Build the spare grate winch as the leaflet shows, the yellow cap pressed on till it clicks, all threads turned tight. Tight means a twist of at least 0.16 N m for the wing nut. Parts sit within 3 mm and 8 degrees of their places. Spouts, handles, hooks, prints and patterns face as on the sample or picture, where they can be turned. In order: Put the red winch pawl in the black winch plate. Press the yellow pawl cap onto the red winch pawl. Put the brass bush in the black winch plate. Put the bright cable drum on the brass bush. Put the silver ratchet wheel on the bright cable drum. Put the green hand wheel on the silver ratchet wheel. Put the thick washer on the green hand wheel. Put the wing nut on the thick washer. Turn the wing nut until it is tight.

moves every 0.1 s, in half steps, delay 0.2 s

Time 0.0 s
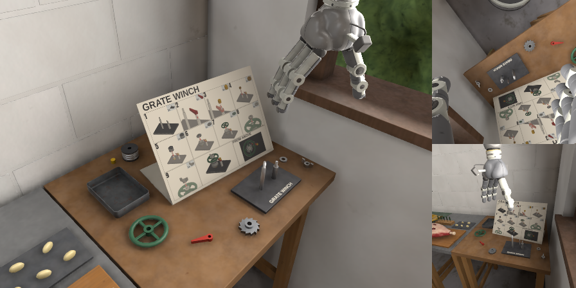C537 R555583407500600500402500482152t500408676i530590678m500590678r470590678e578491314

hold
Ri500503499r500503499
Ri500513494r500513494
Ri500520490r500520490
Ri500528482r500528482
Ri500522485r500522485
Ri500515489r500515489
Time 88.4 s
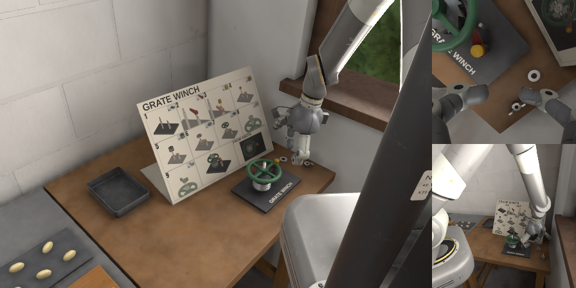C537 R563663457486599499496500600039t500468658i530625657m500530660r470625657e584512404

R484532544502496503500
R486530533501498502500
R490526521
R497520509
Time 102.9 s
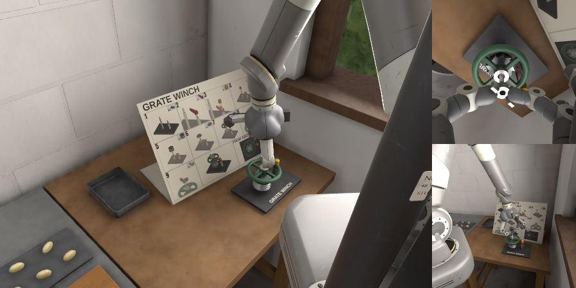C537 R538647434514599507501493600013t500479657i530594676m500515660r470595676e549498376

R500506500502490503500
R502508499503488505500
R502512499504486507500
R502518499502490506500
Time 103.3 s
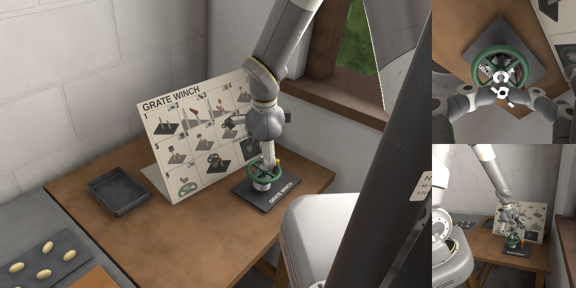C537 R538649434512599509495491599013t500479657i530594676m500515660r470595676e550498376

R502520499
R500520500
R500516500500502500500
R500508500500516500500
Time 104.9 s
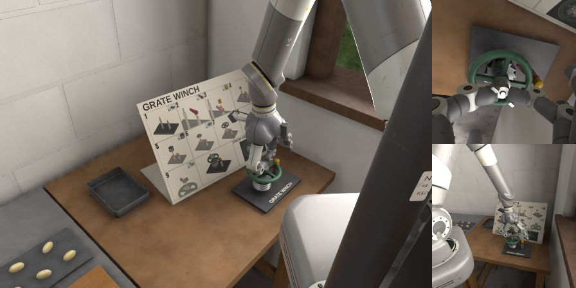C537 R538654434513599503556490582013t500479657i530594676m500515660r470595676e542502379

hold
R503502501499504498500t500507496m500489495
R503502501499506498500t500501500m500499500
R503504501500502500500t500498500m500501500
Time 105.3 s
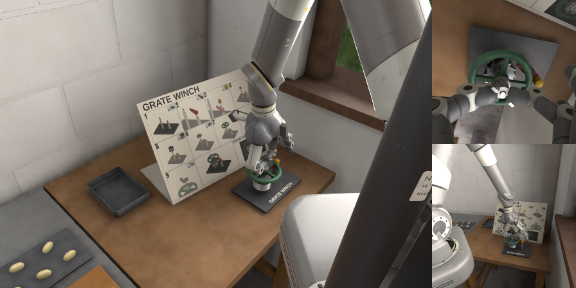C537 R538653434514599502557490581013t500479657i530594676m500515660r470595676e542503379

R500502500500496500500t500497500m500502500
R499498498499496503500t500496500m500503500
R495496496t500492500i500509496m500509500r500509496
R490490492499500506500t500486501i500517491m500519499r500519490
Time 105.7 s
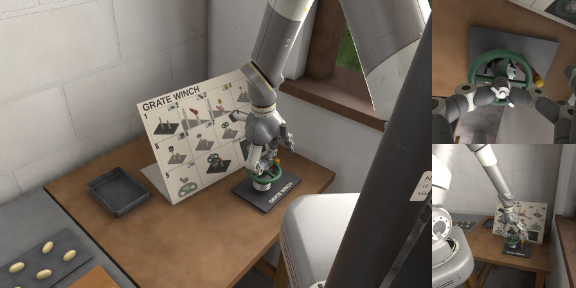C537 R538654433513599502557491582019t500476657i530594676m500518660r470595676e542502379

R484484491498500508500t500485509i500517491m500525512r500520489
R483482490498500511500t500481517i500516489m500517514r500516489
R483482490497500514500t500487515i500515489m500508512r500511491
R483484490498500511500i500512491m500504507r500509493
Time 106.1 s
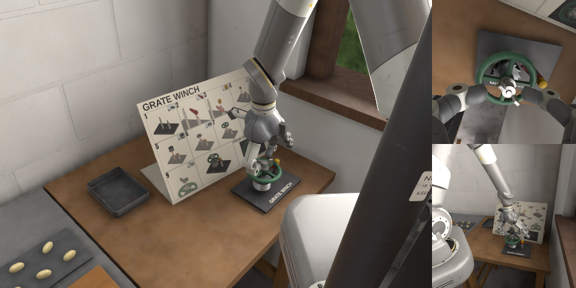C537 R535651432509600502557494582052t500463662i530610668m500538667r470614666e545501378

R491486490498498508500i500508494r500507494
R513492479499490506500t500497502
R536498464499484503500t500500499i500501499
R528500452498480501500
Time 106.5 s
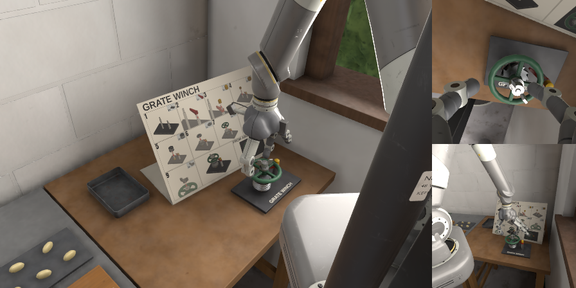C537 R534648428501600500554499584072t500451676i530624658m500546677r470624658e552497375

R506502445498480501500t500502499
R480502456500480500500
R462500472499478498500m500496499
R460500501499478498500m500495499
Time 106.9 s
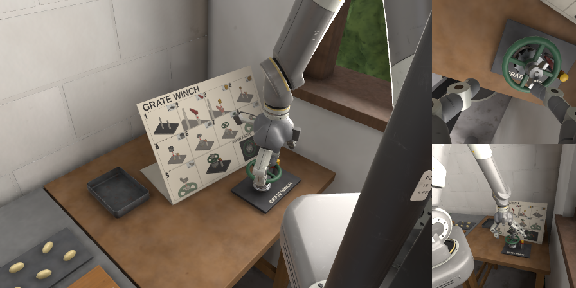C537 R536648419500600500543500590074t500452674i530624657m500549677r470624657e555495372

R466500528500480500500m500495499
R485502546500478500500m500497500
R510502551498478501500
R537502540498480501500m500503501
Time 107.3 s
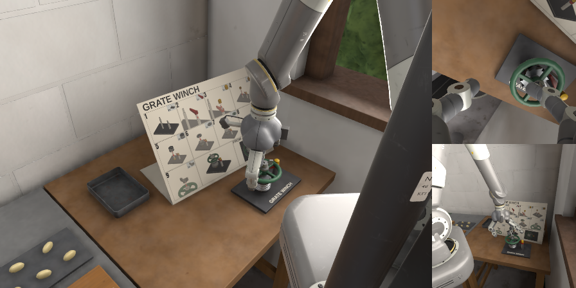C537 R529648422501600500526499597065t500452674i530624657m500541675r470624657e552496373

R554500524500480500500m500506501
R559500494500478500500m500507501
R554500469500480500500m500506501
R532500454500480500500
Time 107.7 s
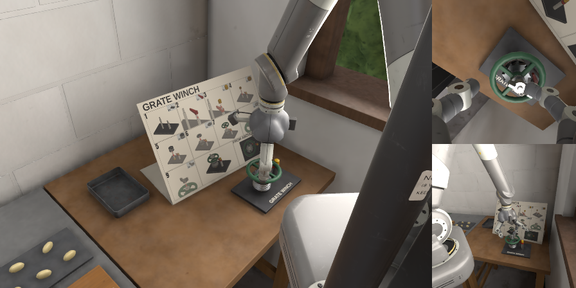C537 R539648426501600500509500600070t500452674i530624657m500546677r470624657e558496376

R504500449500480500500
R477502462500480500500m500496500
R461502481499480498500m500494500
R459500511499478498500m500494500
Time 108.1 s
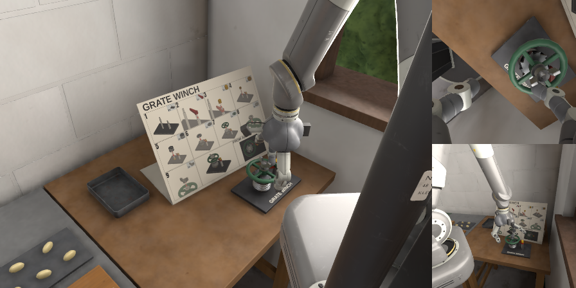C537 R541648417500600501494499600075t500452674i530624657m500551677r470624657e560493372

R466500535498478501500m500496500
R490502550498478501500
R515502555500478500500
R541502543500480500500m500505500
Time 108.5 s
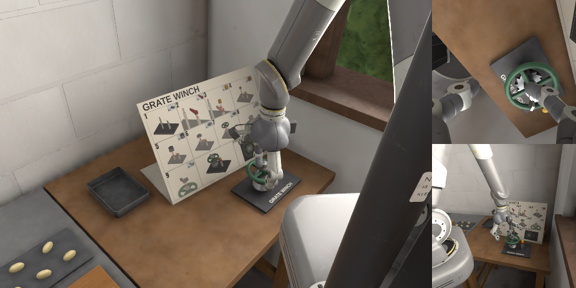C537 R535648422501600500477500597065t500452674i530624657m500541677r470624657e558495375

R556500522500480500500
R559500494500480500500m500505500
R549500469500480500500
R523500456500480500500
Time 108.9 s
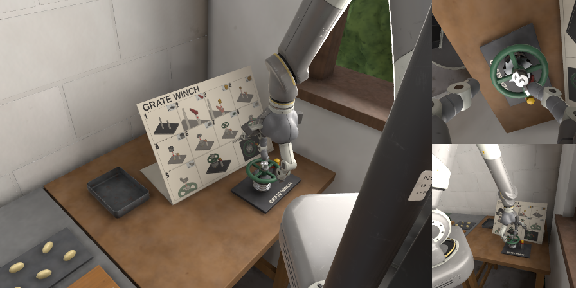C537 R545649427501600500461500592073t500452674i530624657m500548677r470624657e564496378

R498500453500480500500m500496499
R474500469499480498500m500494499
R457500490500480500500
R455502516500478500500m500497500
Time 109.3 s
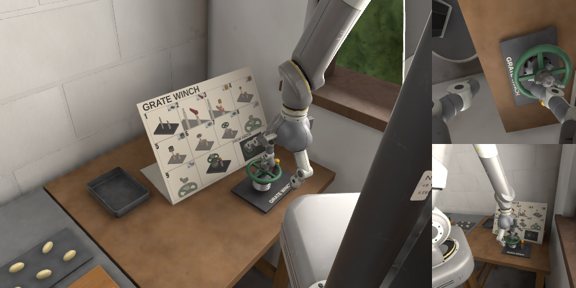C537 R547649419500600500449500586073t500452674i530624657m500548676r470624657e566494374

R467502541500478500500
R494502555497478499500m500503501
R516502557498478501500m500505501
R541500543500480500500m500506501
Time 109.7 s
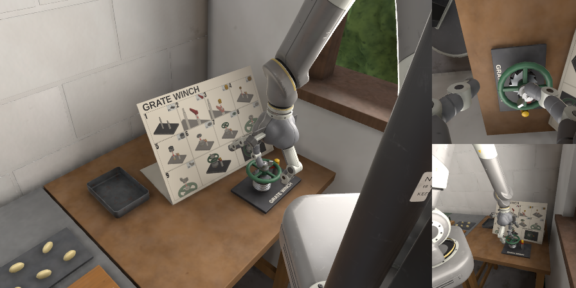C537 R540649425501600500434500575065t500452674i530624657m500541676r470624657e563496379

R558498521500482500500m500505501
R555500492500480500500
R543500471500480500500
R518500459500480500500m500496500
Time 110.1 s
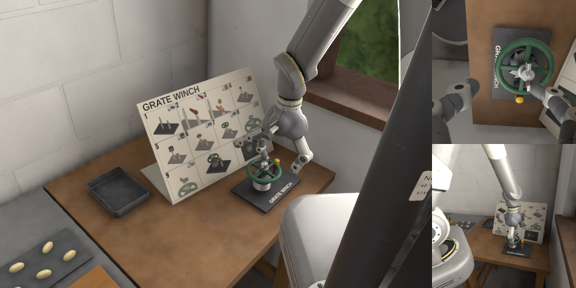C537 R550649430500600500423500564075t500452674i530624657m500550677r470624657e569496381

R491500458500480500500m500494500
R467502472500480500500m500493499
R452502494499478498500
R454502521499478498500
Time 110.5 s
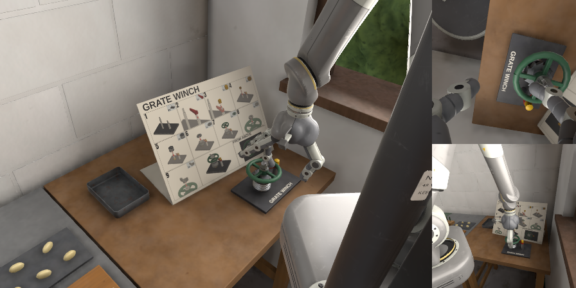C537 R549649423500600500414500551068t500452674i530624657m500544677r470624657e570494377

R465502545500478500500
R493502558500478500500m500505501
R512500557500480500500m500505501
R500500532m500505501
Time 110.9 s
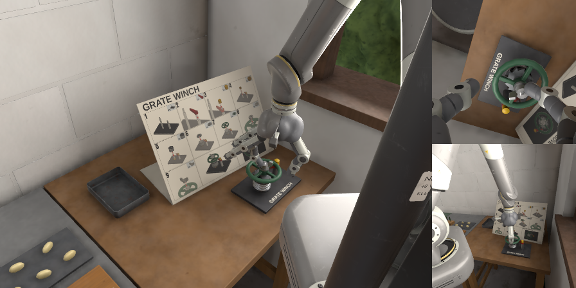C537 R543649430501600500407501536067t500452674i530624657m500542676r470624657e568497383

R481500503500498500500
R480500492
Rm500499500
hold
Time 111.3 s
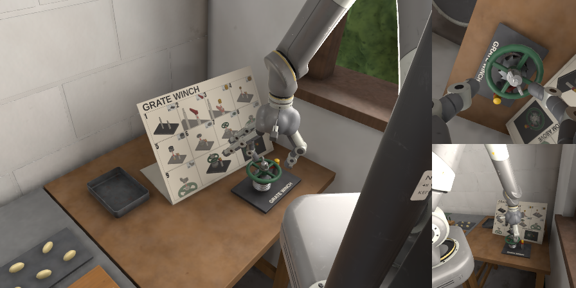C537 R541649433501600500405501531071t500452674i530624657m500547677r470624657e568498385

hold
R493502500t500504495m500496494
R487504499500498500500t500509490m500488483
R486506500t500512484m500489484
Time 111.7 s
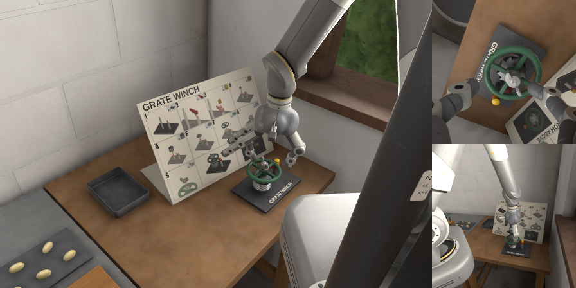C537 R541649433501600500405501531068t500453674i530624657m500545676r470624657e568499385

R486508500t500511487m500490489
R490510499500498500500m500490497
R493508500m500494499
R496506501t500502499m500495500
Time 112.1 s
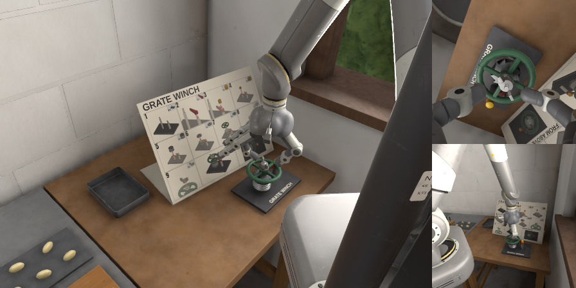C537 R538651433501600500405501530041t500466659i530624657m500530660r470624657e566500387

R497506499t500502501m500496500
Rt500505502
Rt500504501m500499499
Rt500507499i500497502m500494497r500496504
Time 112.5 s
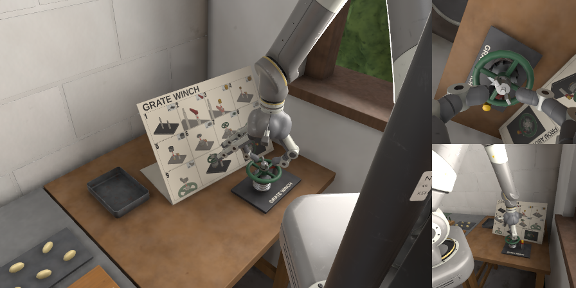C537 R537652433501600500404501529032t500469657i530624657m500524660r470624657e565501388

Rt500499500i500500499m500499500r500501500
Rt500502499i500497502m500494498r500497503
R502506499t500503501i500502498m500497502r500501499
R502510499i500502499m500496501
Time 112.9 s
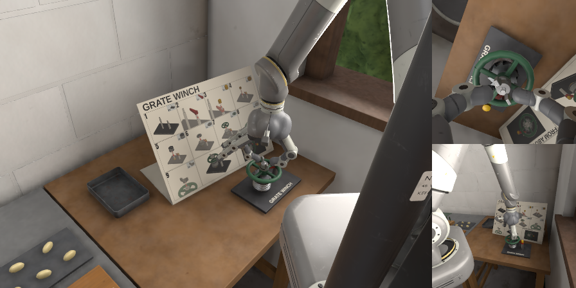C537 R537652433501600500404501529025t500473657i530623658m500521659r470623658e565500388

R500510500t500505501m500497502
R501506502t500505500m500495500r500502498
Rm500495500
R500500500500506500500t500504500m500500499
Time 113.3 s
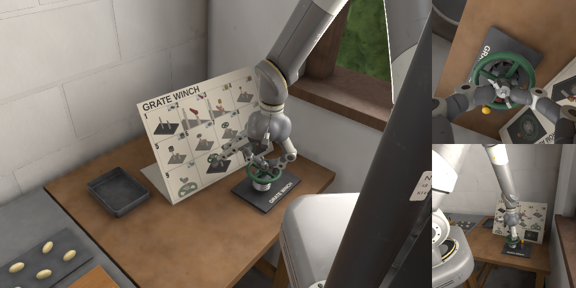C537 R537654433501600500404501529016t500477658i530625657m500517660r470622659e565501389

R502500499500538500500t500501500m500501500
R503502501500572500500t500505497i500498502m500491495r500501499
R500502500502584499500t500509494i500495505m500481490r500498502
R500500500502584499500t500513492i500492507m500475485r500494505
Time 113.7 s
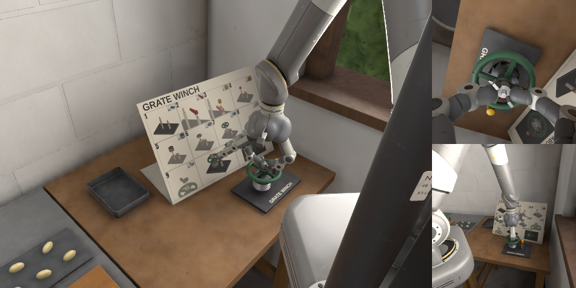C537 R537654433501600499417501555014t500480658i530625657m500518660r470622660e563501388

R501500502501580502500i500492507m500476486r500492506
R503500501501576502500t500514492i500492506r500491507
R502500499500572500500i500491506r500493505
R502500499500566500500i500493505r500493505
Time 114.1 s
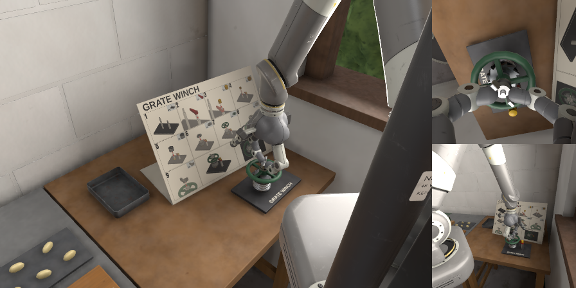C537 R537654434500600500458500591012t500480658i530617664m500516660r470615665e559501386

R501500502500558500500i500492505r500496502
R501500502502550499500i500492505r500497502
R501502502502530499500
Ri500495503m500475484r500496503
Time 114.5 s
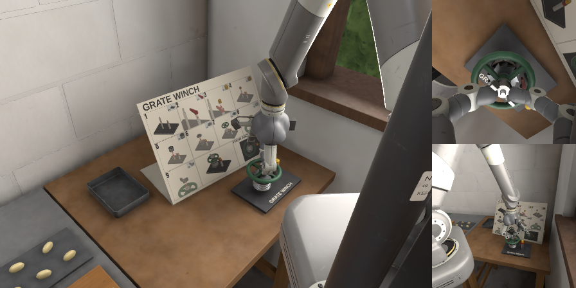C537 R537654434500600500507500600014t500479659i530606671m500517661r470607671e554501384

R502502499500508500500r500497502
Rr500499500
Rt500511493m500481489r500502499
R502504499497504499500t500504498i500501500m500493497r500503498
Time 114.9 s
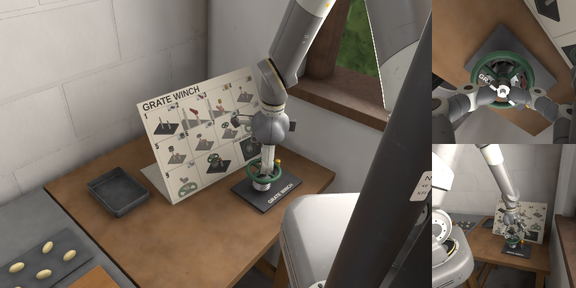C537 R537654434500600501510499600014t500479659i530601674m500517661r470603673e554501384

R502504499497500499500t500499500m500501500r500504498
R502502499500500500500t500498500m500502500
Rt500496500i500500499m500504500
Rt500495500i500499500m500505500
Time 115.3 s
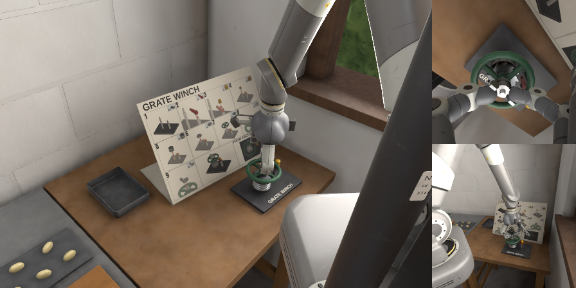C537 R537654434500600500508500600016t500478658i530603674m500517661r470605672e554501384

Rt500489500i500507495m500513500r500510493
R500492500t500487501i500513491m500516499
R500478500t500490501i500514490m500512499r500509494
R500458500i500515489m500505500r500508494
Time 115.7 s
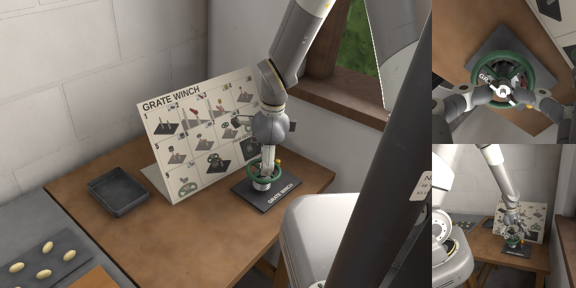C537 R538654434500600500509500600036t500469659i530607670m500529661r470612668e554501384

R500442500t500498500i500512491m500501500r500506495
R500430500t500499499i500508493
R500428500t500500499r500505496
R500438500i500502498r500505496
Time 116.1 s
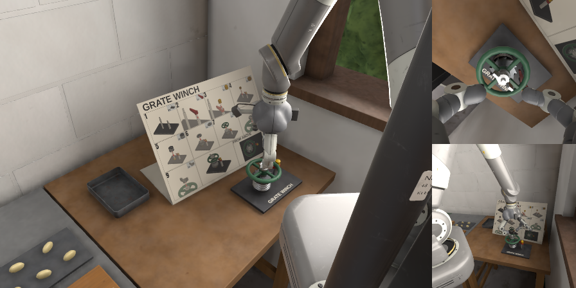C537 R538641434500600500509499600047t500464659i530623659m500534660r470618663e558495375

R500452500r500505496
R498468501r500505496
R498482501
R500492500
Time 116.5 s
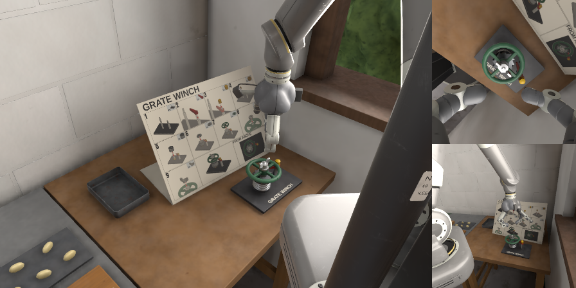C537 R538631434500600501509499600046t500464658i530625657m500534660r470622660e561492368

hold
hold
hold
hold
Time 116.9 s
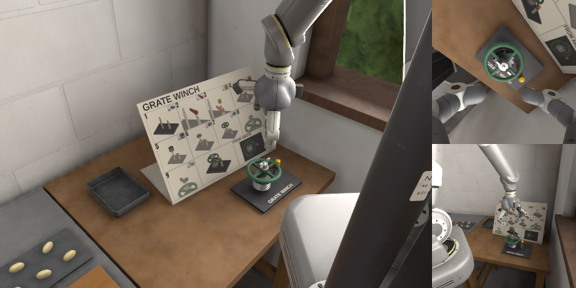C537 R537629434500600500509500600046t500464658i530625657m500534660r470624657e562491367

hold
hold
hold
hold
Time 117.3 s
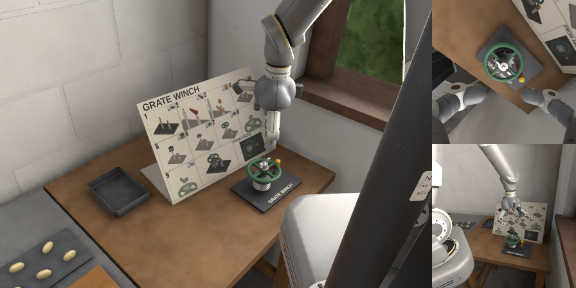C537 R537629434500600500509500600046t500464658i530625657m500534660r470625657e562491367

hold
hold
hold
hold
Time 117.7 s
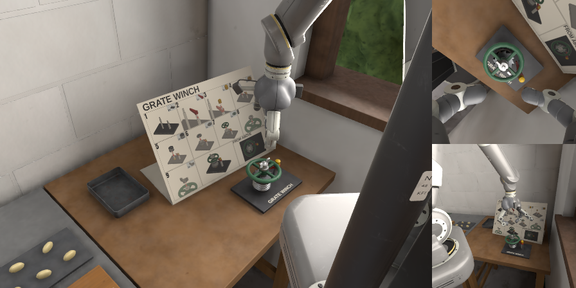C537 R537629434500600500509500600046t500464658i530625657m500534660r470625657e562491367

done
